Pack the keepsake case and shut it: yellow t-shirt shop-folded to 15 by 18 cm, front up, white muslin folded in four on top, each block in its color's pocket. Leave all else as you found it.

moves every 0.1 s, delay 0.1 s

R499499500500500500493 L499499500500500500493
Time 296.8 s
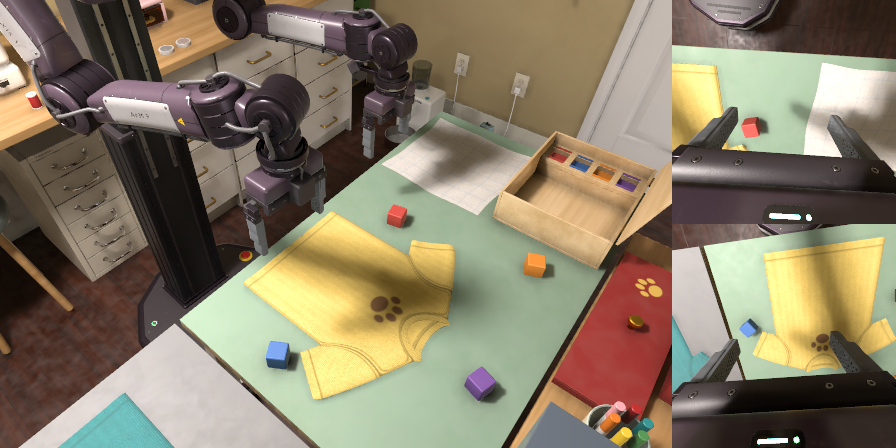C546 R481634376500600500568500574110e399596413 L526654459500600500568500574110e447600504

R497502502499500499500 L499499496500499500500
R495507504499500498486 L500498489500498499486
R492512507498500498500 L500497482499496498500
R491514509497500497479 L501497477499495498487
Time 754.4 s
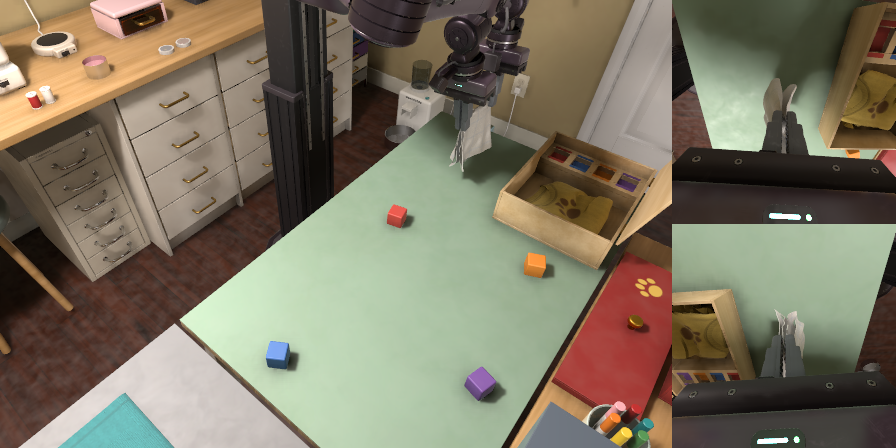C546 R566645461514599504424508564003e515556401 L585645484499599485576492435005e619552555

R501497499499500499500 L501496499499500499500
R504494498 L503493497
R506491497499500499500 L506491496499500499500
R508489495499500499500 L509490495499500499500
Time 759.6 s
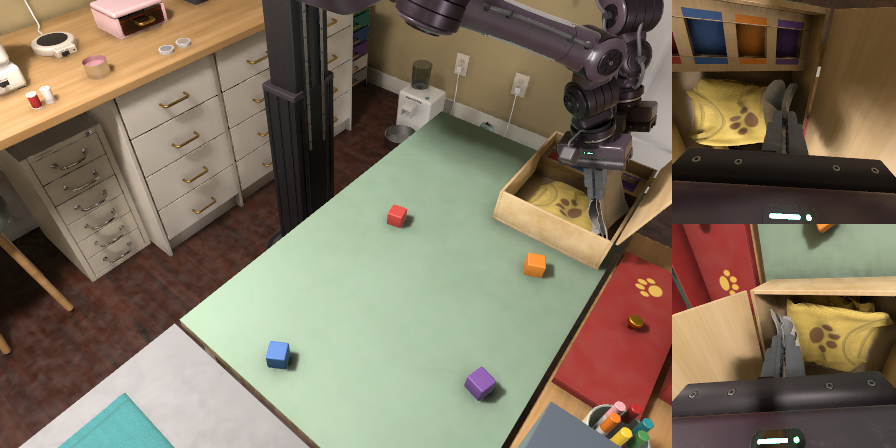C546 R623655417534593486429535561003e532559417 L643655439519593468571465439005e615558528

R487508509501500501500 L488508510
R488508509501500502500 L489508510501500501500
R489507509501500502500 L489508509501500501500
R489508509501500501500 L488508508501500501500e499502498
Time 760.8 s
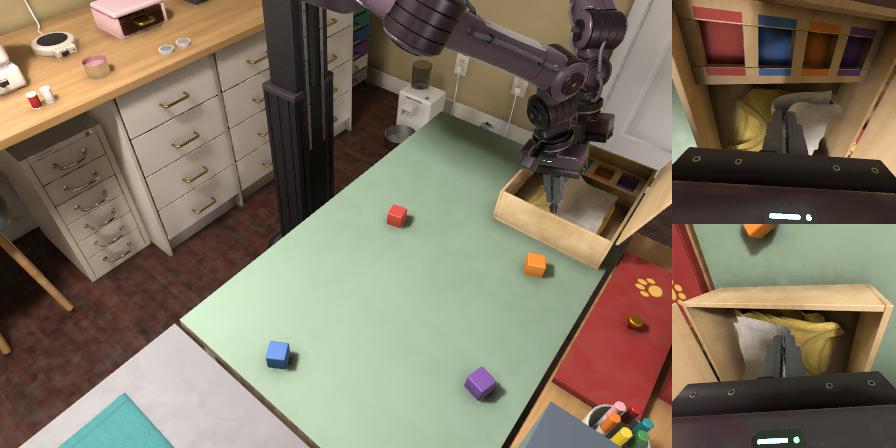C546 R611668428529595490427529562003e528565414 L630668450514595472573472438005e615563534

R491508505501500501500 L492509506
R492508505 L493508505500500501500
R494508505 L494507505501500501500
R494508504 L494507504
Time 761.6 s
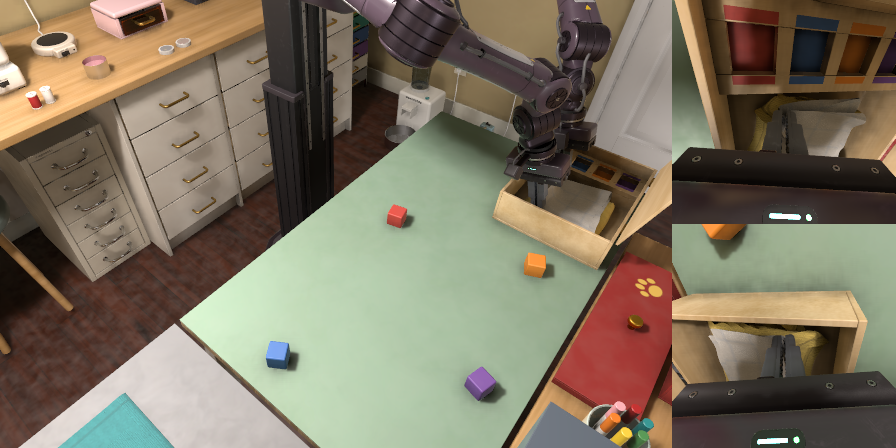C546 R606676432527596492427526563003e527570415 L625676454512596473573474437005e615567536

L498501501
L498499500500500500500
hold
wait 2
R498499500500500500510 L499499500500500500508
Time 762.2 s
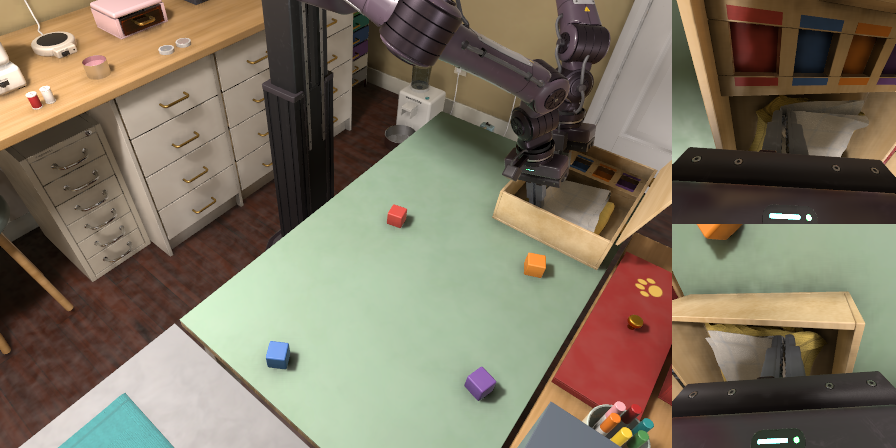C546 R606676432528596492427526563003e527569415 L625676454511596474573474437005e615568535

hold
hold
L499499501
R499499500500500500505 L499499501500500500505
hold
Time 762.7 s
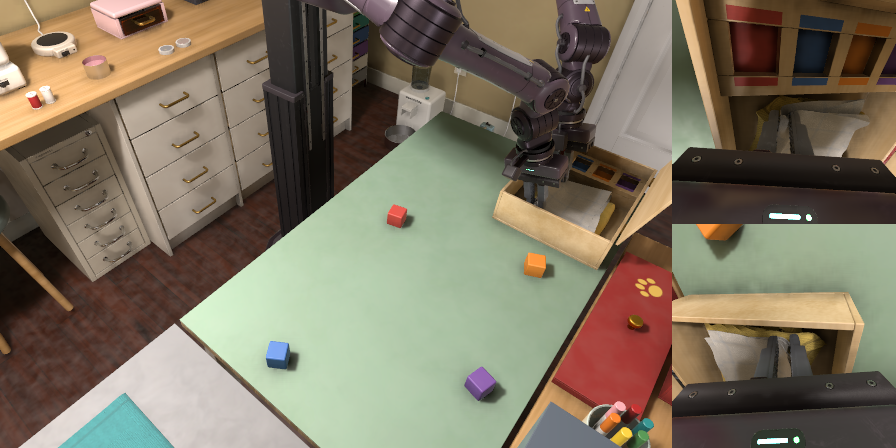C546 R606676432527596492427526563013e527569415 L625676454511596474573474437013e615568535

R498498501
R498498501 L498498501
R498498501 L498497501
R498498501501500501500 L498497501501500500500
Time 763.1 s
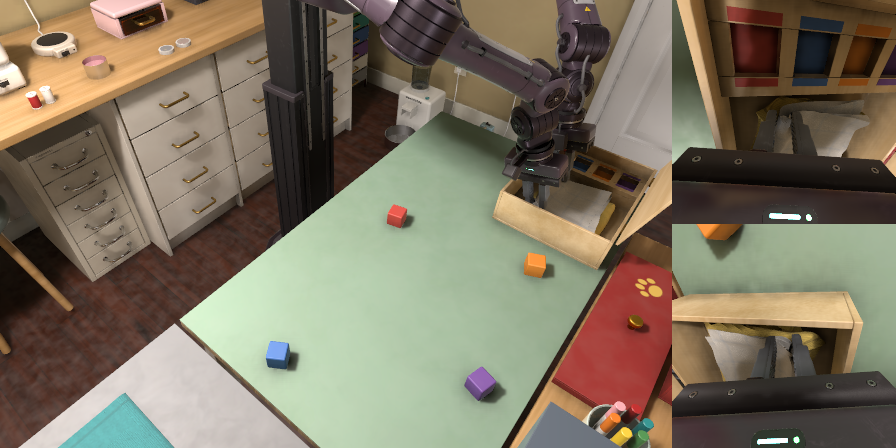C546 R606676432527596492427526563018e527569415 L625676455511596474573474437018e615568536

R497497501 L497497501501500501500
R496497502502500502500 L496497502502500502500
R494497503503500503500 L495497504503500503500
R495497503503500504500 L495496503503500504500
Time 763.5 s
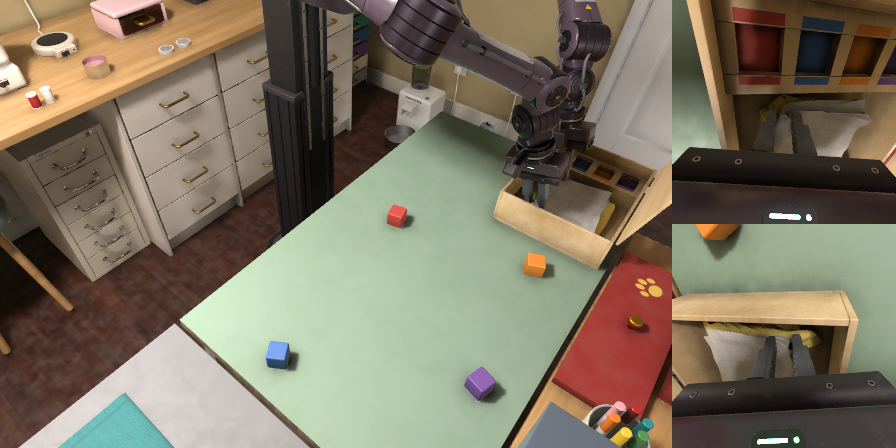C546 R605675433525597494426523563018e527569415 L624675455510597476574477437018e615567535

R495497504503500504500 L495496503503500504500e499496492
R495497504503500503500 L495497503503500503500
R494497503503500503500 L494497504503500503500
R494497503502500503500 L494497504502500503500
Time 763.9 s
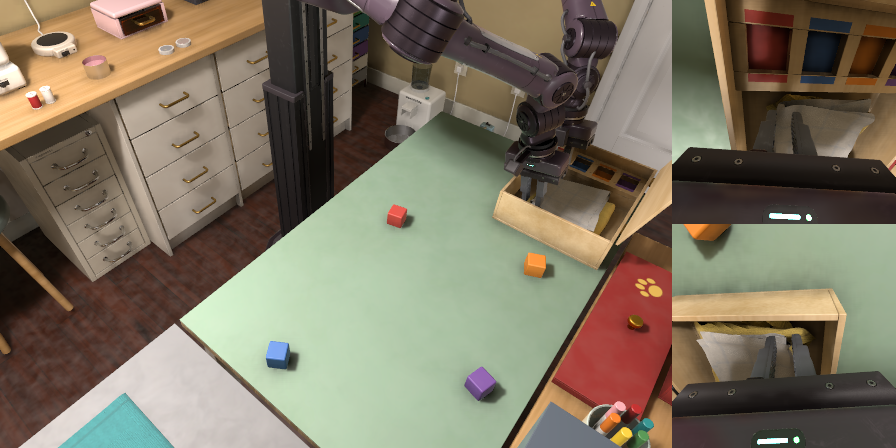C546 R604674434520598498425517564018e528568415 L623674457504598480575484436018e615566533

R495497503502500502500 L495497503502500502500
R496497503502500502500 L496497503502500502500
R496496502 L497496502
R498493502 L498494502
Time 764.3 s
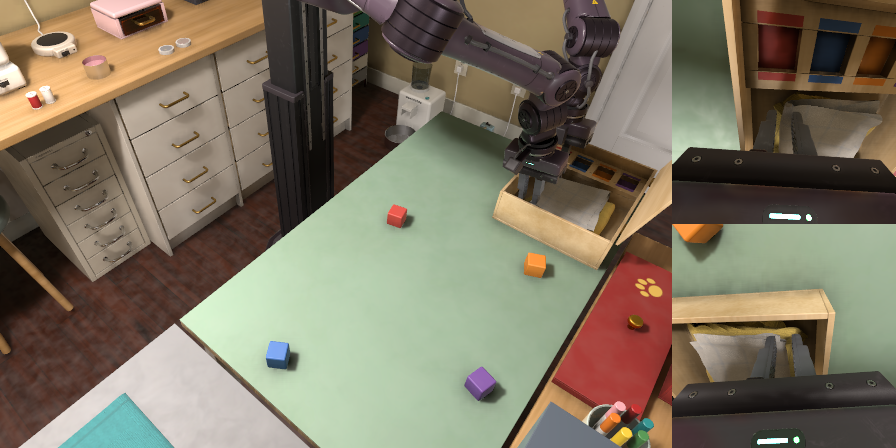C546 R602673435516599502425511565018e528568415 L621673458501599483575488435018e615565533

R498491501 L498491501
R498488500 L498488501
R498486500 L498486501
R498485500 L498485500
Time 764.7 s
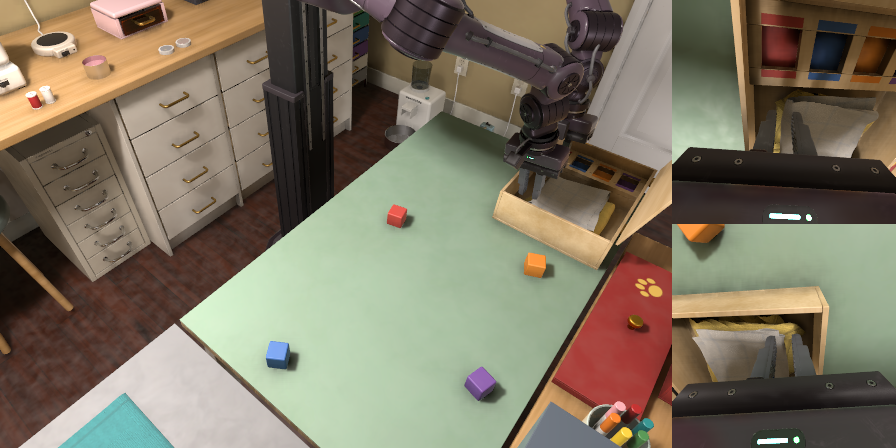C546 R601670436516599502425511565018e527566414 L621670458500599483575489435018e615563534

R498485500500500501506 L499485500501500500506
R498485499 L499485500
R498485499500500500514 L500485500500500500514
R497485497499500500500 L500484500500500499500
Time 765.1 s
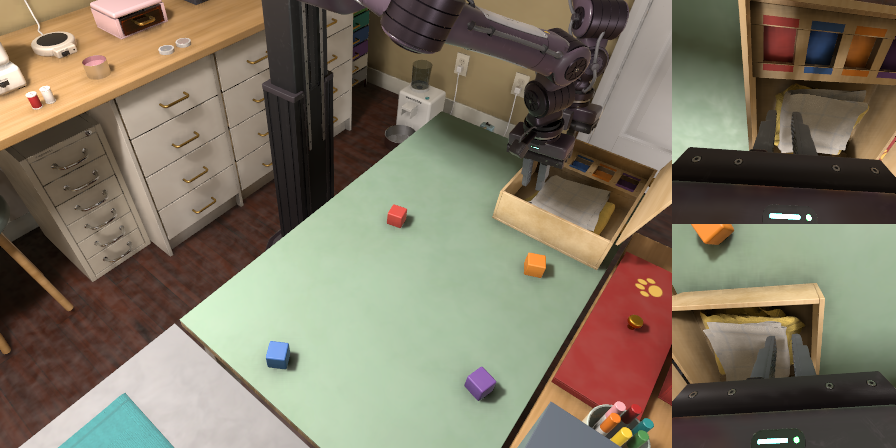C546 R601663436516599502425511565018e527563412 L621664458500599484575489435020e616560535

R497484495498500500518 L500484501501500498508
R496484494498500500500 L501484500501500497500
R496485494498500500508e501489498 L501485500501500498508
R496487494498500500500 L501487500500500498500e500492497
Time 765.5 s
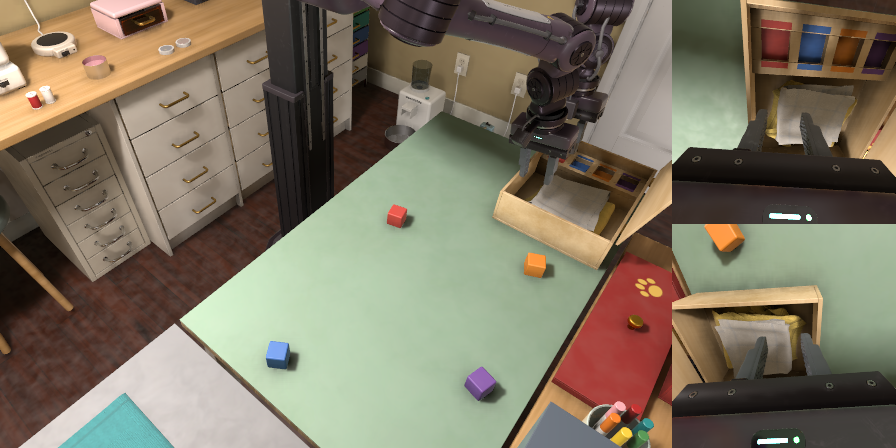C546 R601657434516599500425512565040e525559410 L621657458503599485575488435040e617557536

R496488494498501501504 L502488501500499498504
R496491496498501501500 L501491501501499498500
R497495498 L499495501501500499500
hold
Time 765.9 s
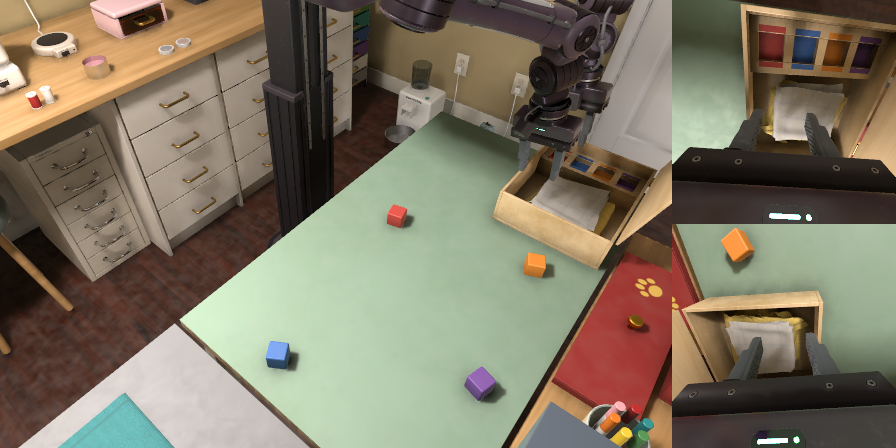C546 R599652432515599497425513565052e525554409 L623652458506599486575486436052e617554537

hold
L499499500
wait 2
R498499500
R497499498499499499500 L498499500
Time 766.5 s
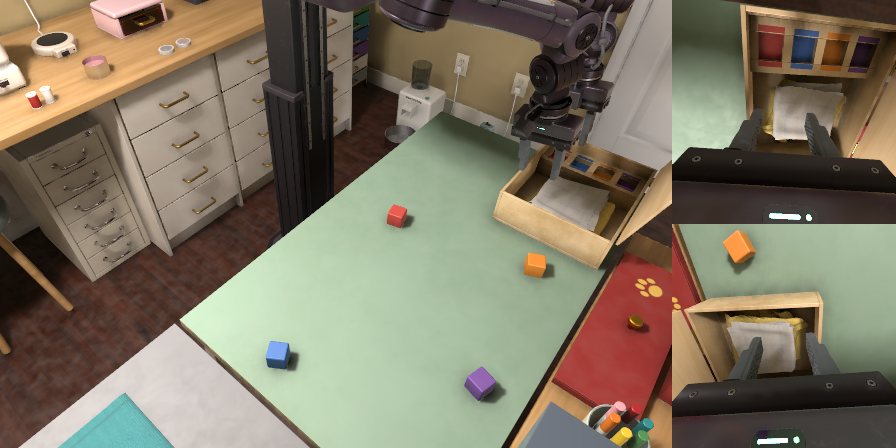C546 R599652431515599496425513565052e525554409 L623652458506599486575486435052e617553536

R494499493499497499500 L497498500
R491498488499495500500 L495498500
R490498484498494500500 L493498499
R489499482498493499500 L491498499
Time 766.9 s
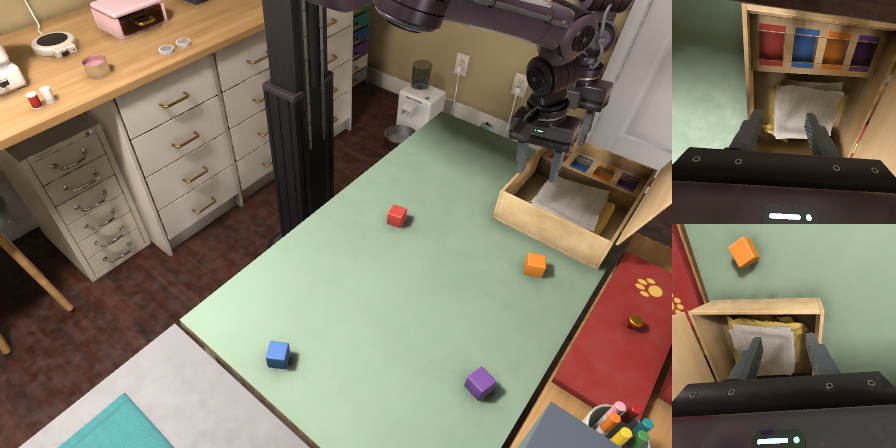C546 R597651428515599495422515561052e523553407 L622651458506599486575486435052e617553536

R487499480498491499500 L489498499501500501500
R485498477497490500500 L488498499
R485498475497490500500 L488498498
R485498474497490499500 L486498498500500501500
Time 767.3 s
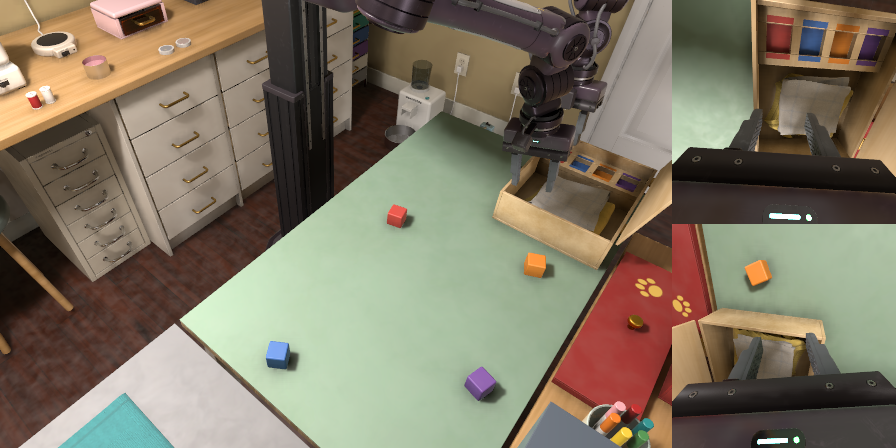C546 R592651419517598494415517550052e517551402 L618651457505599486575487435052e617553535

R483498473496489500500e484492490 L484499498500499502500
R483498473496489500500e487491492 L480500497501499502500
R484498472497489500500 L476500496501499503500
R484499472497489500500 L472500495501499503500
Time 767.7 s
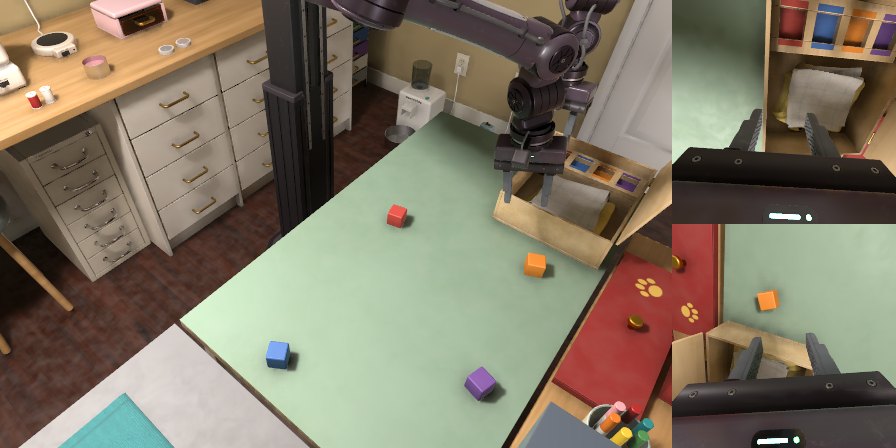C546 R586650407518598491408520535052e509548397 L611651456503599487576489436052e617554534

R485499473497489500500 L468501493501498504500
R485499475497490501503 L466501493501498504500
R486499476497491501500 L464501493501498504500
R487499477497491501500 L464501492501498504500
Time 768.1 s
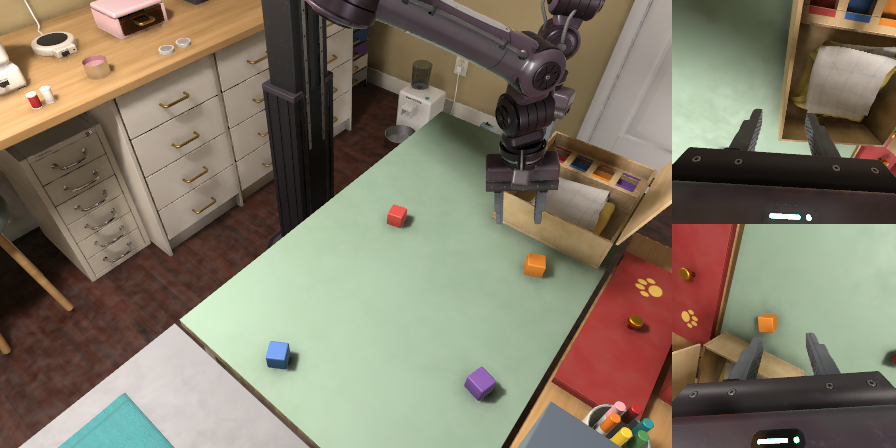C546 R579650395519598490404520518052e501545394 L598651453498599489578495438052e615557529

R488500477497491501500 L463500492501498504500
R488501476497490501503 L463501493501498504503
R487503476497490502500 L465502492501498504500e492504483
R487504475496490502500e495505498 L468501492500498503500e495500489
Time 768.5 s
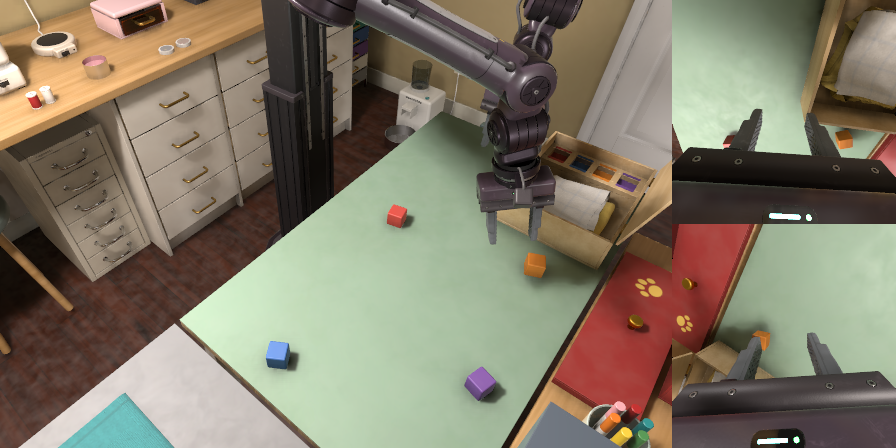C546 R574651384519598489402519503055e496544392 L582652449492599490580501440052e612560522

R488505474496490502500 L470501493500498501500e491505484
R488506474496489502500 L472502493500498500503
R488507474496489502500 L473503492500498501500
R487509473496490502500 L474505492500498500500
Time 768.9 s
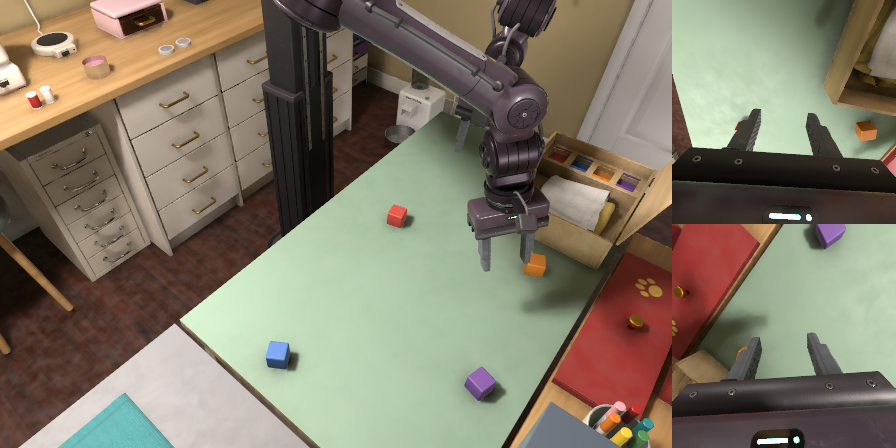C546 R568654373518598487402516486055e493545391 L568653446490599490582503443055e608562515

R488509473496490502500e499512499 L473507492500498500500
R487509474496489503500e500513500 L472509492499498500500
R488509475496489502500e502510500 L472510492499498499500
R490508476496490502500e502510502 L473510492499498499500
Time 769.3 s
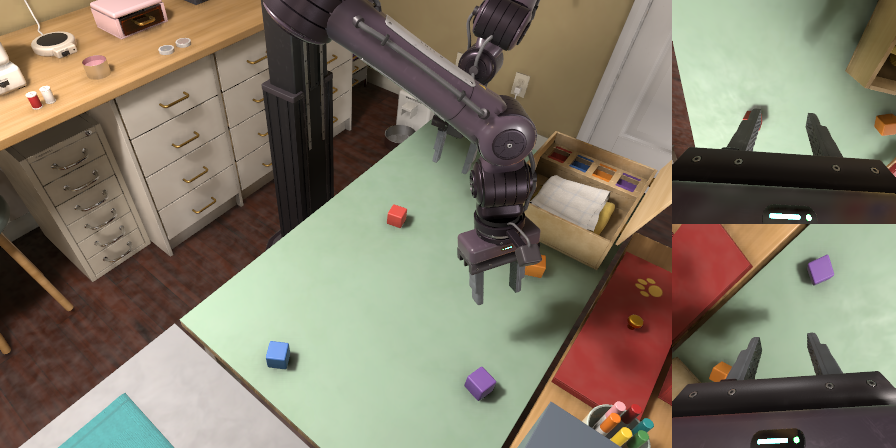C546 R562658360516597484405510470055e491549391 L556656442490599490584503446055e602566508

R489509477495491502500e502512501 L474511492500497499500
R490508479496492502500 L475511492
R491508481497492502500 L475512493499498500500
R493506482497492501500e504512502 L478510493
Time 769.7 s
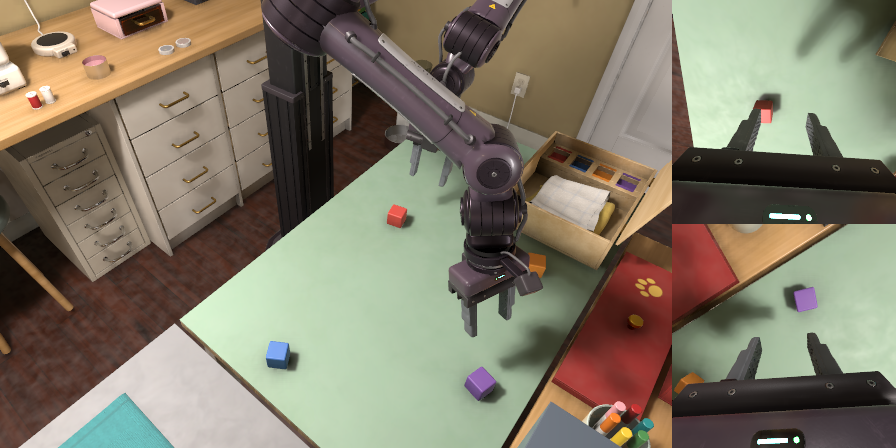C546 R558663349516597481410506456055e491552391 L545662437492599490586502448055e594570500

R493507485497493501500e503514502 L480510494499498499500
R493506487497495501500 L483509494
R495504490497496501500 L485508496
R496502492498497501500 L489505497499499500500
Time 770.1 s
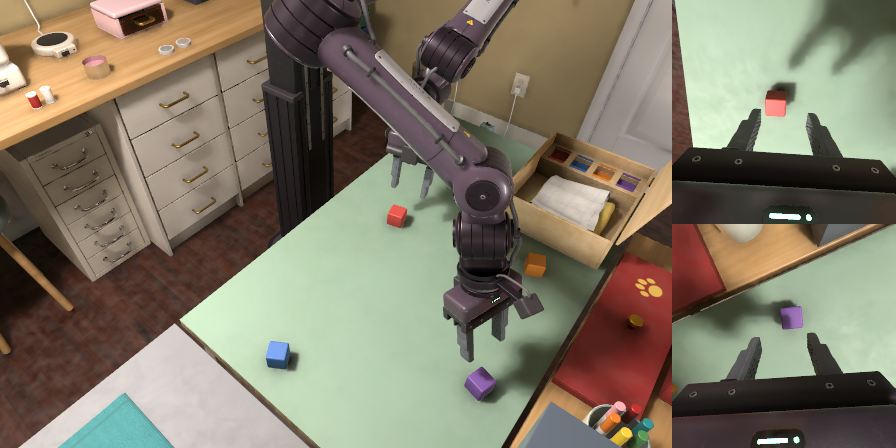C546 R555666342516596478416502446055e491556391 L536666434493599488587501451055e586574496

R498501495499498500500 L493503499
R499500499 L497501501
R499499501500499500500 L498500501
hold
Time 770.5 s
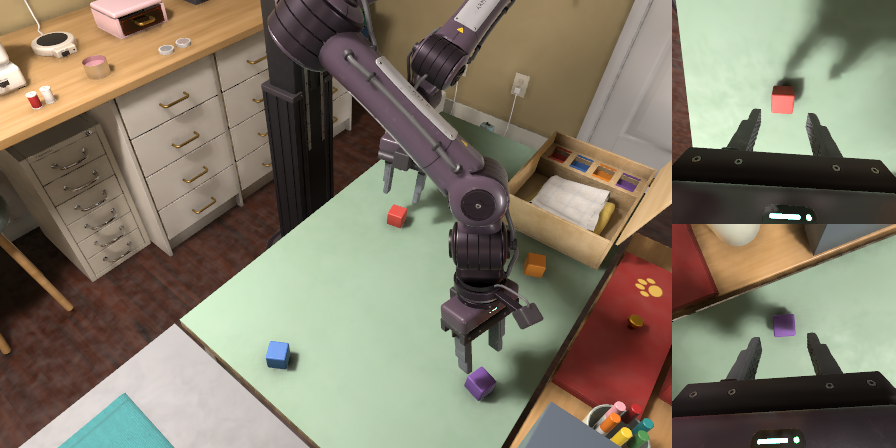C546 R554667339516596477417501444055e492557392 L532668433493599488588500452055e583575494

hold
hold
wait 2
R499498504 L501499503
hold
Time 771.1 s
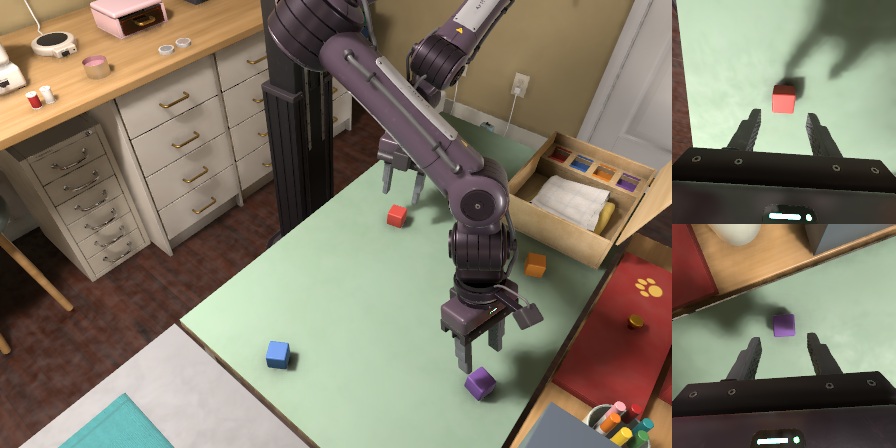C546 R554667339516596478418501443055e492557392 L532668433493599488587500452055e583575494

L501499502
R500498501
hold
R500499502499500500497
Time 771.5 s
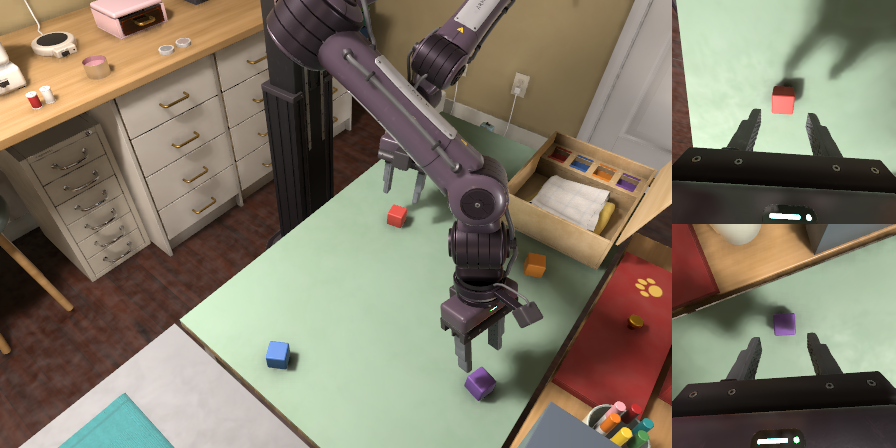C546 R554667339516596478418501443055e492557391 L533668433493599487588500452055e584575495

R500502501 L499502501
R500505500500501500500 L499505501500500499497
R501509499 L499508501
R502511498 L499510501500500500500
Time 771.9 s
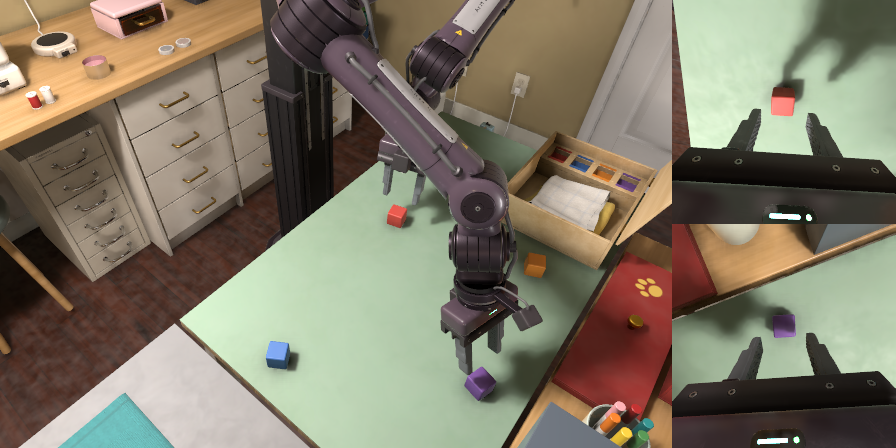C546 R554669339516596477417500444052e493558392 L532670433494599488588500452055e583576494

R503512497 L499511501
R503513498500501500500 L499511501500499500500
R502512498 L499511500
R501510498499501500496 L499510500500500500497
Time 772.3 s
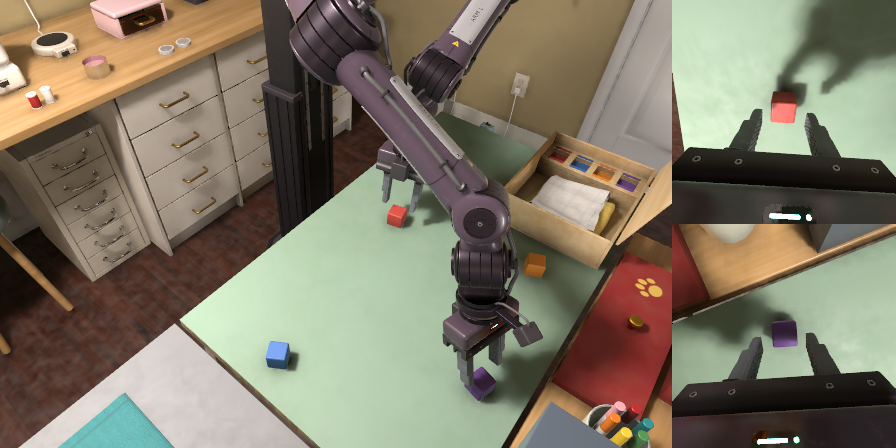C546 R556675337516596478417501444052e498564394 L532675432494599488588500452052e581578494

R501508499499500500500 L498509501
R500507500500500500495 L498508501
R500506500 L499507500
R500506501 L500507501499500500497
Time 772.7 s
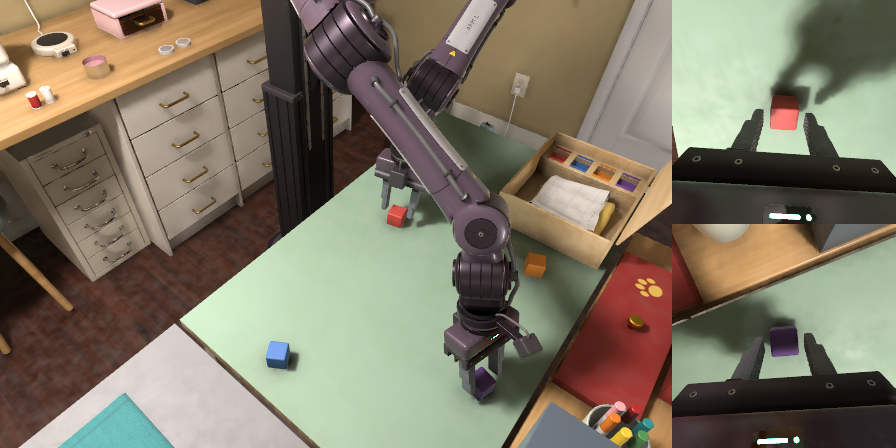C546 R556680335515596477417500445047e502569398 L531679432494599488588500452049e578580494

R500504501 L500506501
R500502502 L500504501
L500501501500500500500
hold
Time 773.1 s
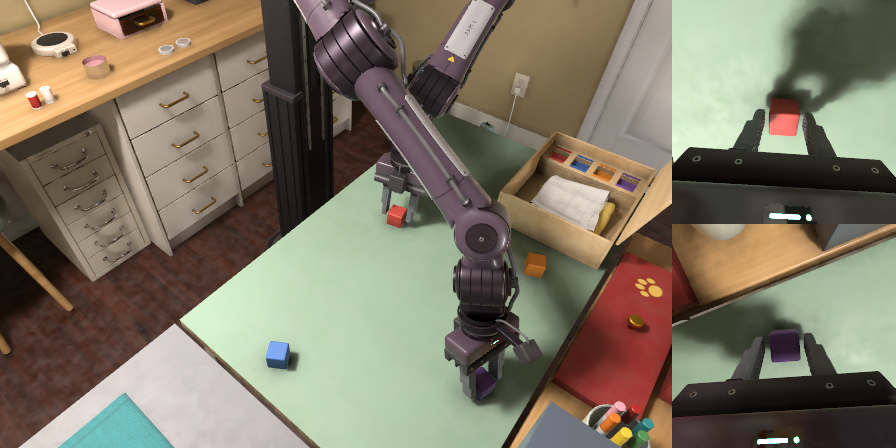C546 R557682335515596477417500445047e505572400 L531682432493599488588500452046e577582494

hold
R498498503499500500460 L499499501500500500460
R498498503499500500460 L500499501500500500460
R499498502500500500460 L500499502500500500460
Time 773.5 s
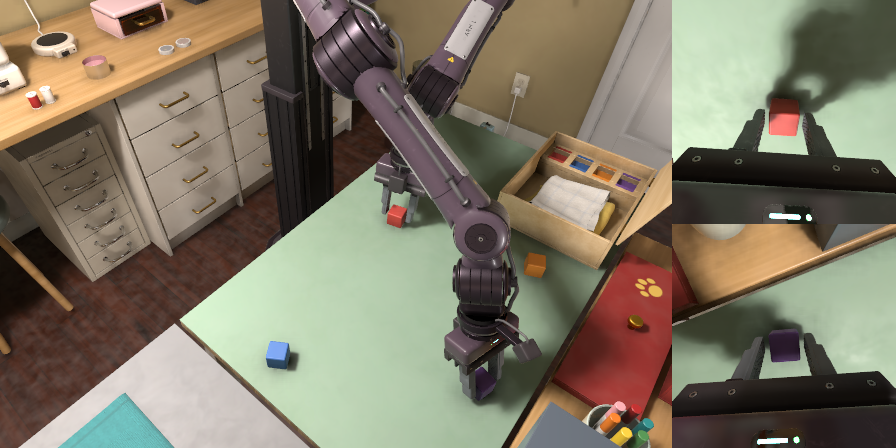C546 R557682335515596477417500445047e505572400 L531682432493599488588500452046e577582494

L500499502500500500460
R499498503500500500467 L500499501500500500490
L500499501500500500490
L499499501500500500490
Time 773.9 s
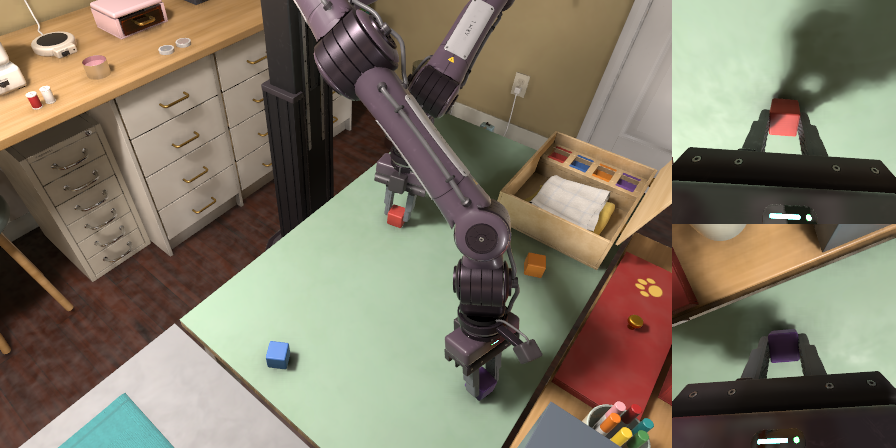C546 R557682335515596477417500445033e505573400 L531682432493599488588500452033e577582494

hold
L500499502
Le499497498
hold
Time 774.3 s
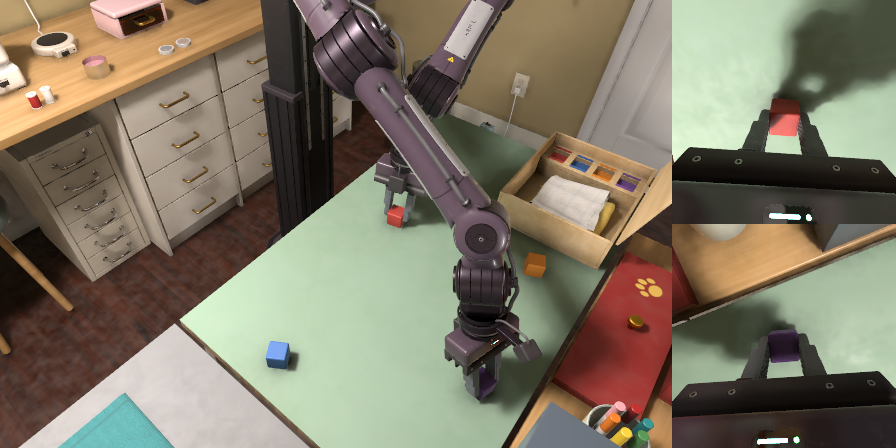C546 R557682335516596477417500445033e505572400 L531682432493599488588500452033e577582494

hold
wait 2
R498498503
R497498503
hold
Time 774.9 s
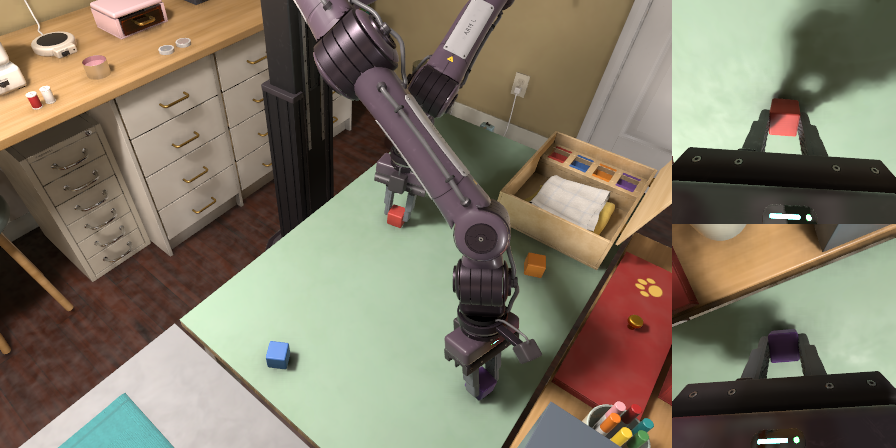C546 R557682335516596477417500445033e505572400 L531682432493599488588500452033e577581494

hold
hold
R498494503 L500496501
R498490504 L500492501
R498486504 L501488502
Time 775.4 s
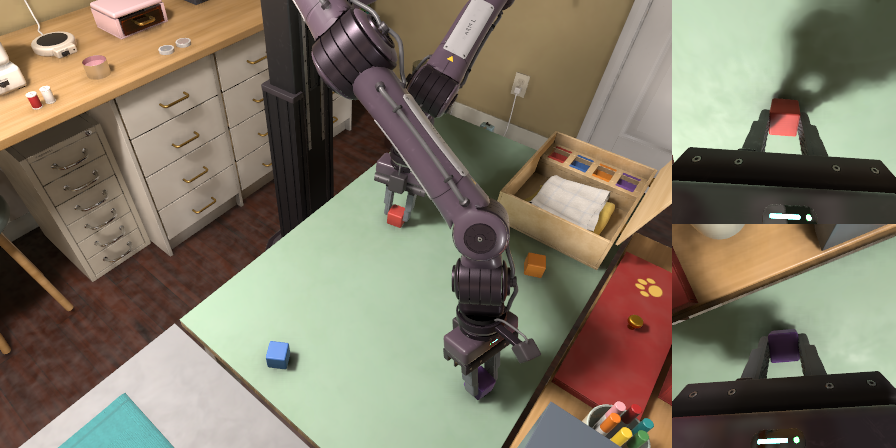C546 R556682335515596477417500445033e504571399 L531681432493599488588500452033e577581493

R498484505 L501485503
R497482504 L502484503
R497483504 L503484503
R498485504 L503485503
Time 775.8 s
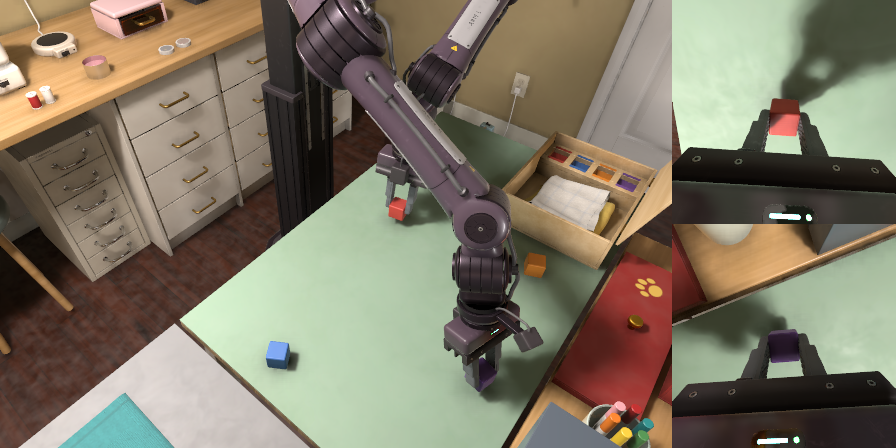C546 R556676336516596477417500445033e499565395 L532676432493599488588500452034e580578494

R498486505 L504486504
R497487505 L505487505500499500500
R498488506 L507488506500498500500
R498489507 L511488507499496500500
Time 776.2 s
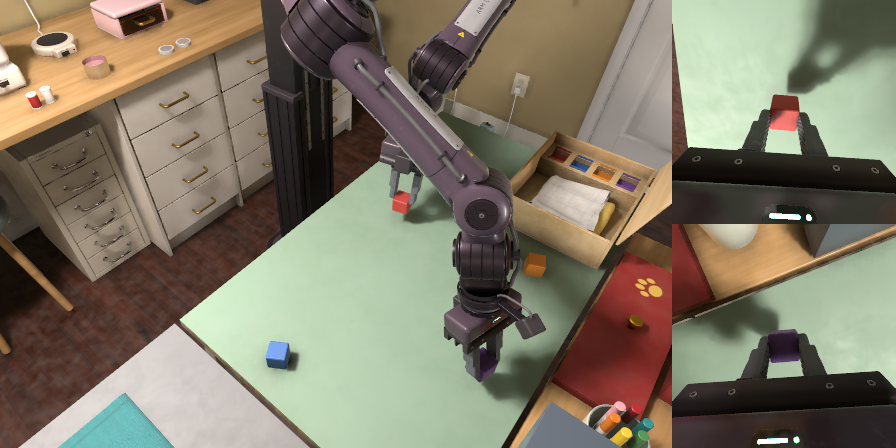C546 R555670337516596477417500445033e495560393 L534670433493599488588500453033e584576495

R498489508500499500500 L516488509500494500500
R498489509 L520488511500492500500e516492509
R498489510500499500500 L522488512500491500500
R498489510 L525488513500490500500
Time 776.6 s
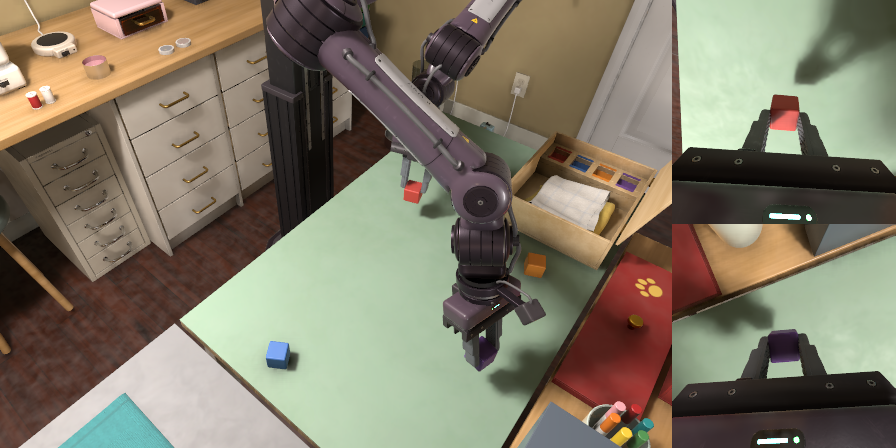C546 R555666340516596477417500444033e491556391 L540665436495599487592500461033e590573499

R498489510500499500500 L527488514500489500500
R498490511 L529489515500488500500
R499490512500499500500 L530490515500487500500
R498490512 L531491515500486500500
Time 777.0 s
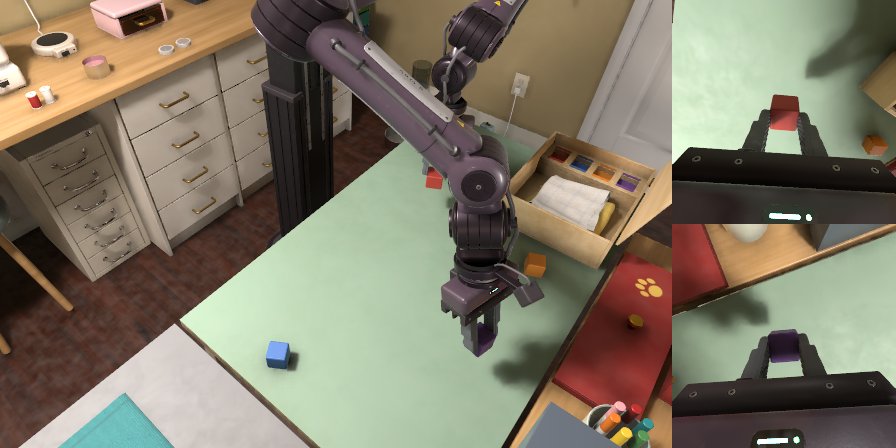C546 R554662344516596477418500443033e487553390 L552660442497599486597500477033e599571507

R498490512500499500500 L531492515500486500500
R498491512 L531493516500487500500
R499492512500498500500 L531494515500487500500
R499492511 L530495514500487500500e511494518
